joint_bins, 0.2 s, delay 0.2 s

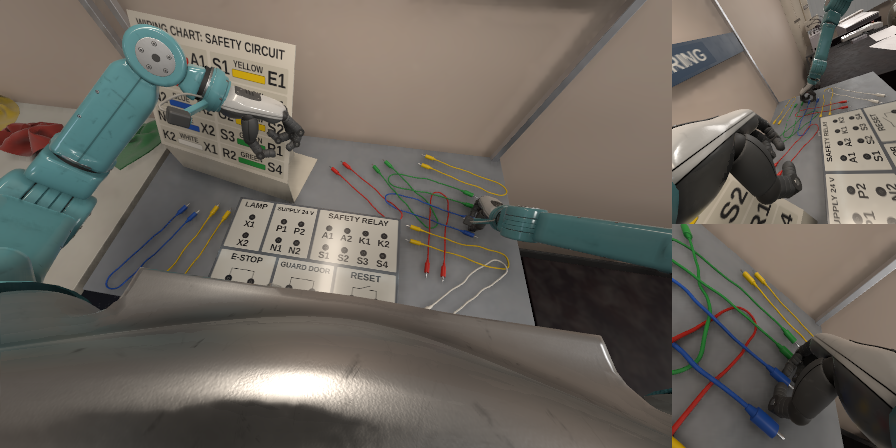R joints 70 57 -114 95 15 -43 102, 468 -354 816, 1 1 -100, 97 -25 1, 3, tips 17 33 107, 18 60 108, 6 43 74. L joints 44 48 -32 112 89 -77 -12, 418 166 1073, -16 -20 -97, -49 87 -10, 11, tips 18 -29 107, 18 -65 108, 6 -43 74. Torso joints 389. Base. Camera 104 9 1424, 44 6 -90, 14 -99 0

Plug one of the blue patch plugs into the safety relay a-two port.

138 130 119 134 131 126 129 1 128 130 127 128 127 126 128 128 126 128 128 128 128 128 128 128 27 128 128 128 128 128 128 128 128 128 128 128 128 128
